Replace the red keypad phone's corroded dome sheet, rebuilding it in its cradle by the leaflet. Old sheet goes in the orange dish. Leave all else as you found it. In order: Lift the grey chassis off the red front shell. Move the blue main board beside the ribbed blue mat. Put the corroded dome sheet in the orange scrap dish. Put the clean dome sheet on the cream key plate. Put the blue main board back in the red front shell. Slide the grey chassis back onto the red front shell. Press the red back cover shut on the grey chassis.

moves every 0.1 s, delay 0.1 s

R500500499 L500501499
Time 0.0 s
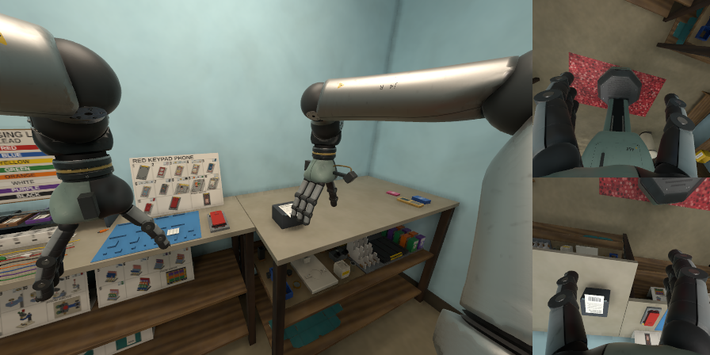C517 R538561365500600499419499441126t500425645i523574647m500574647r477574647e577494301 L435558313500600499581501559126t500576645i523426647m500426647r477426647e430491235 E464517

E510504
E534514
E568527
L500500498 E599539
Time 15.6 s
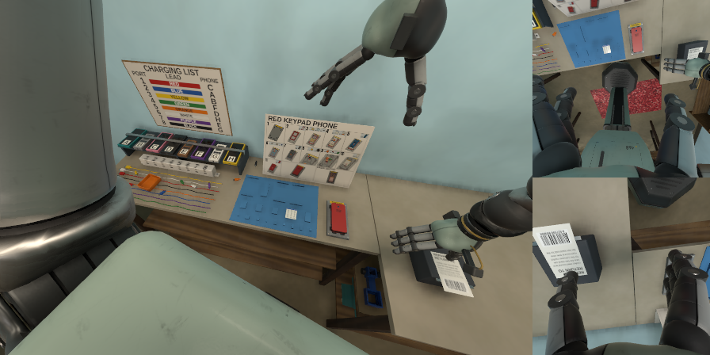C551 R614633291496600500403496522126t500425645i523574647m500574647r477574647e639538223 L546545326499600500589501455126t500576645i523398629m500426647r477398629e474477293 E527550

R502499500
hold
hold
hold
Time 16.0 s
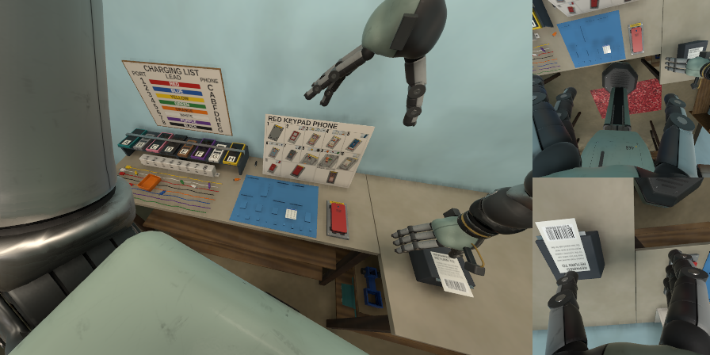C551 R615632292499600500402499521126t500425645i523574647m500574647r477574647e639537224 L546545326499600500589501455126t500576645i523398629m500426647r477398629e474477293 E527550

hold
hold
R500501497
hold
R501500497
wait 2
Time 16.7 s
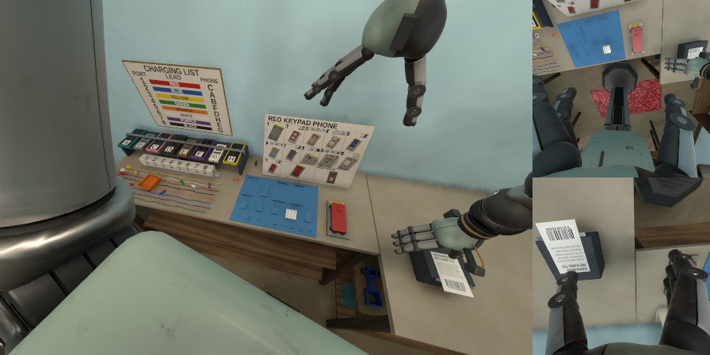C551 R615633291499600500402499521126t500425645i523574647m500574647r477574647e639537224 L546545326499600500589501455126t500576645i523398629m500426647r477398629e474477293 E527550

R493504505t500501500i500499500m500499500r500499500 L498511499500492500500t500499500m500502500
R485509513t500505500i500495500m500495500r500495500 L495523501500482500500t500495500m500505500e493508521
R475510522500500499500t500508500i500492500m500492500r500492500 L491535504500472500500t500492500m500508500e488514531
R468508529t500510500i500491500m500491500r500491500 L489544504500464500500t500490500m500509500e487518537
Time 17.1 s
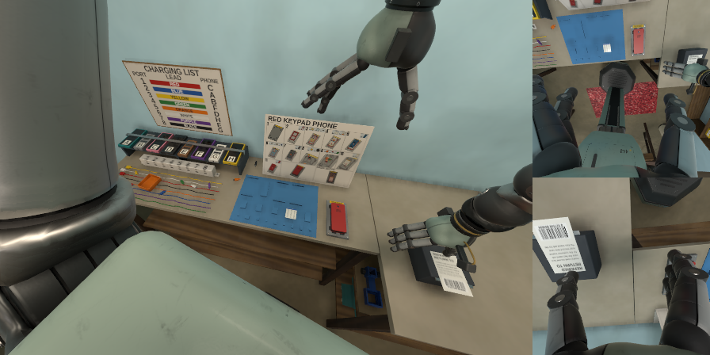C551 R612634294499600500402499521126t500427645i523572647m500572647r477572647e638537229 L545550326499600500594501467126t500574645i523398629m500429647r477398629e472478298 E527550

R465505532t500510500i500490500m500490500r500490500 L489549504500460500500t500490500m500510500e488521537
R464502533t500508500i500490500m500490500r500490500 L489550503500459500500t500491500m500510500e490526537
R463501533t500507499i500489499m500489499r500489499 L489550502500458500500t500493500m500510500e491530538
R463503533t500506499i500489499m500489499r500489499 L488550503500458500500t500494500m500511500e491532536
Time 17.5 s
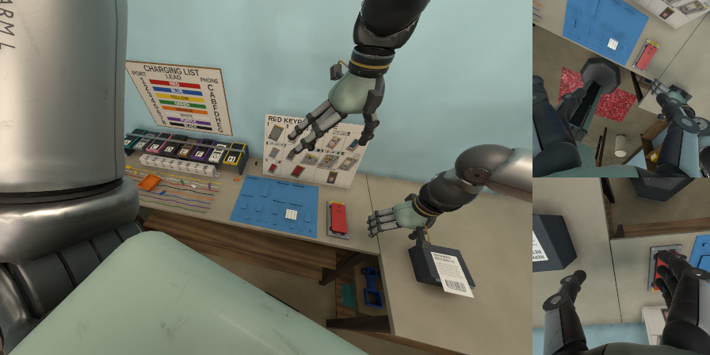C551 R597637308500600500402500521103t500438646i523559647m500559647r477559647e631537246 L540570328499600499597501523103t500562646i523398629m500441647r477398629e466487312 E527550

R465511531t500506500i500489500m500489500r500489500 L486547505500458500500t500494499m500511500e490531532
R467520529t500507499i500489500m500489500r500489500 L481542506500457500500t500493499m500511496
R471527526t500508499i500494500m500494500r500494500 L470525511501458500500t500492499m500511491
R474529522t500509500i500496500m500496500r500496500 L461512515500458500500t500492500m500511488
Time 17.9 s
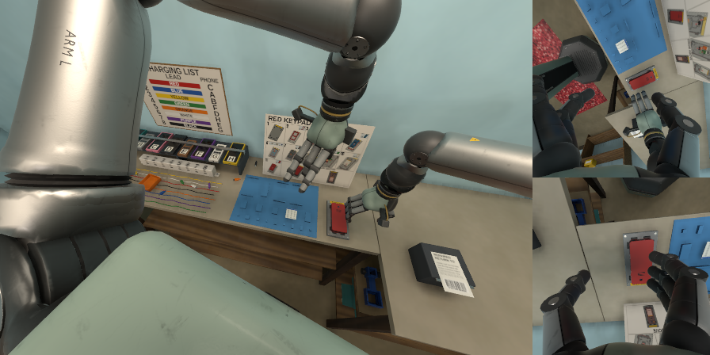C551 R582641322500600499402500521083t500445645i523545647m500545647r477545647e619541263 L534590331500600499564501577082t500555645i523398629m500455646r477398629e461499325 E527550

R480524516t500510500 L464516514500458500500t500491498m500508490
R487516510t500506501i500494500m500494500r500494500e480511518 L473530509500458500500t500491494m500504493e479523515
R495508504t500499500i500499500m500499500r500499500 L483541506500458501500t500491491m500503496e490527516
R500502500501500500500t500500499 L489547504500458501500t500491488e496531517
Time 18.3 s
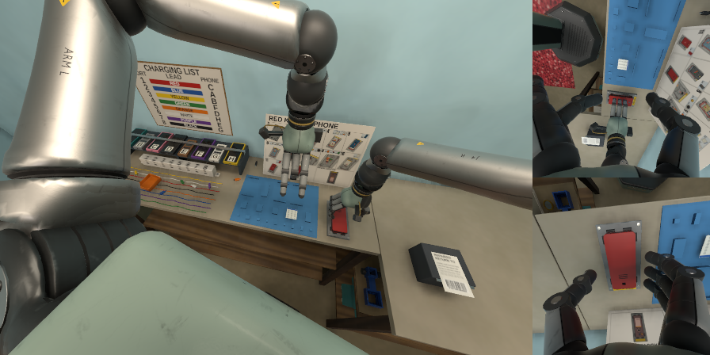C551 R573652330500600499402500521069t500454645i523541646m500541646r477541646e611548273 L520599337501600499506501600060t500545643i523398629m500467633r477398629e448507332 E527550

Rt500501500i500501500m500501500r500501500 L491551503500458501500t500496493e498534517
Rt500514499i500494500m500494500r500494500 L490551503501459500500t500498495
Rt500502500i500501500m500501500r500501500 L489551503501459500500t500498496
Rt500501500 L489549503500459500500t500497497
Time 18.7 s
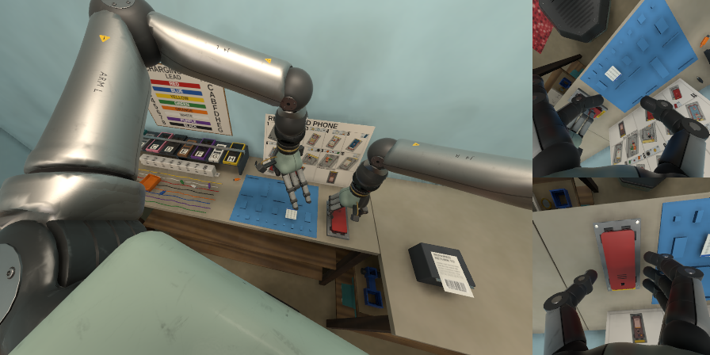C551 R572652331500600500402500521061t500459645i523538647m500538647r477538647e610548273 L514623340500600500440500580049t500536632i523398629m500469631r477398629e445524340 E527550

Rt500497500 L490549503500459500500t500497502i500501501m500506498r500501501
L491546503501462500500t500501502i500499500m500500499r500499500
L493536501501470500500t500499499m500499500
L495524500501480500500
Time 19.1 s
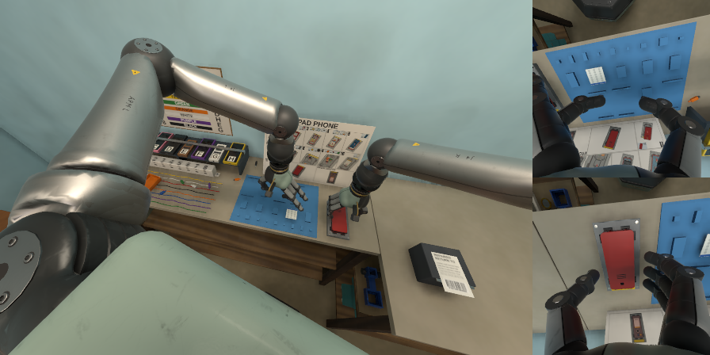C551 R572652330500600500402500521065t500458645i523541646m500541646r477541646e610548273 L510642341500600499408500539044t500534631i523397629m500472630r477397629e445536343 E527550

R500500498 L497512499500490500500
L499503498500497500500
hold
hold
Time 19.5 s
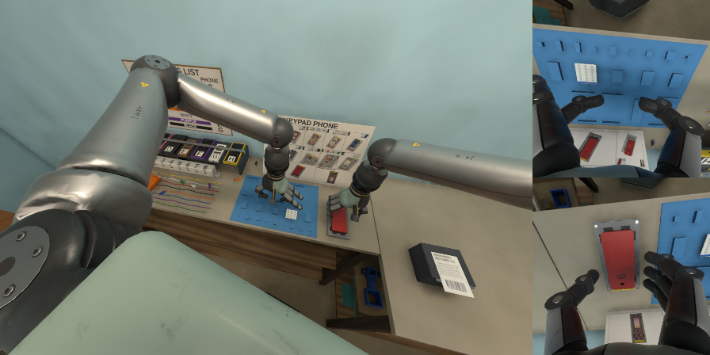C551 R572652330500600500402500521066t500458645i523541646m500541646r477541646e610548273 L509649342499600499402500521045t500533629i523398630m500469631r477398630e444541344 E527550

hold
hold
L501499498
L501499497
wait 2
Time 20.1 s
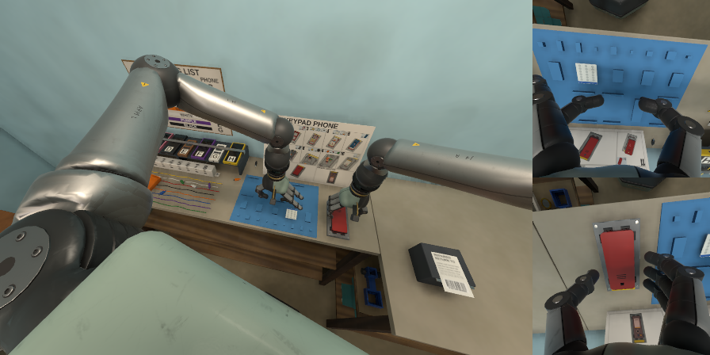C551 R572652331500600500402500521066t500458645i523541646m500541646r477541646e610548273 L509648341500600500402500521045t500532629i523398630m500469631r477398630e444541344 E527550

hold
R502509501
R503517503500499500500
R503519503
R502515502
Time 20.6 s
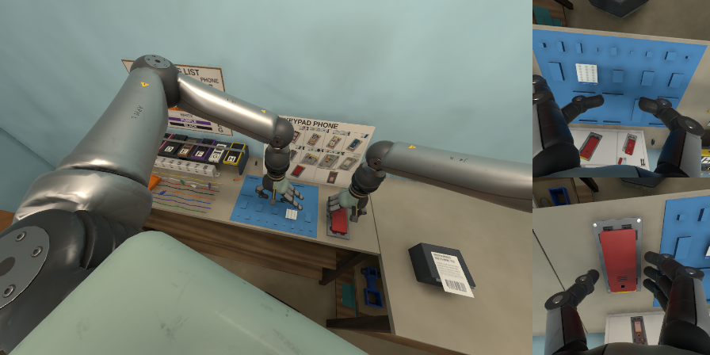C551 R573656331500600500402500520066t500458645i523541646m500541646r477541646e609550274 L509648341500600500402500521045t500532629i523398630m500469631r477398630e444541344 E527550

R501512500
R501511498
R501510498
R500509498
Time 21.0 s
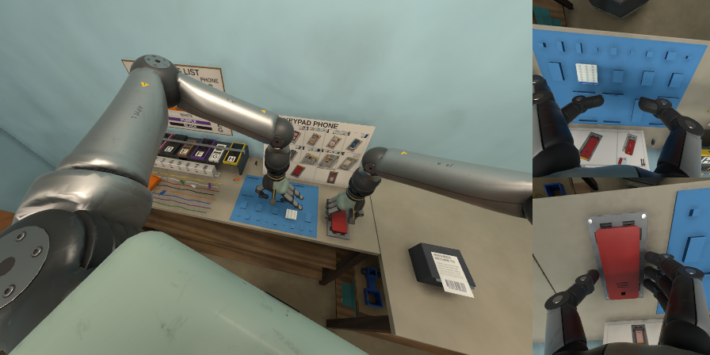C551 R573662333500600500402500520066t500458645i523541646m500541646r477541646e608554275 L509648341500600500402500521045t500532629i523398630m500469631r477398630e444541344 E527550

R500505498
R500502498
hold
hold
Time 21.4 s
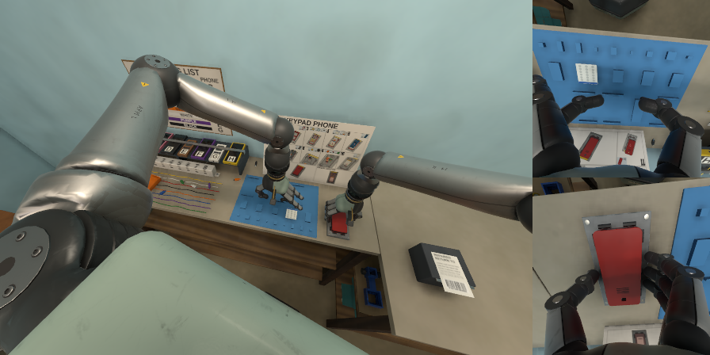C551 R573665333500600500402500520066t500458645i523541646m500541646r477541646e607556275 L509648341500600500402500521045t500532629i523398630m500469631r477398630e444541344 E527550

Rt500502500i500498500m500498500r500498500
Rt500505500i500495500m500495500r500495500
Rt500509500i500491500m500491500r500491500
Rt500511500i500489500m500489500r500489500
Rt500504500i500498500m500498500r500498500
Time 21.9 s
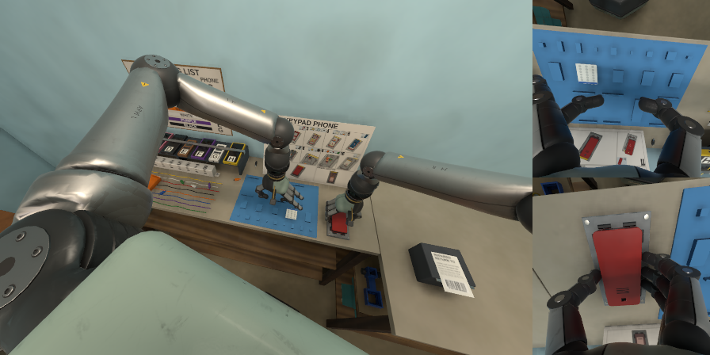C551 R573665333500600500402500520053t500464645i523534647m500534647r477534647e607556275 L509648341500600500402500521045t500532629i523398630m500469631r477398630e444541344 E527550

Rt500513497i500495499m500494499r500494499
Rt500525493i500488498m500488498r500488498
Rt500532489i500484496m500484496r500484496
Rm500484496r500483496
Rt500532489i500481496m500481496r500481496
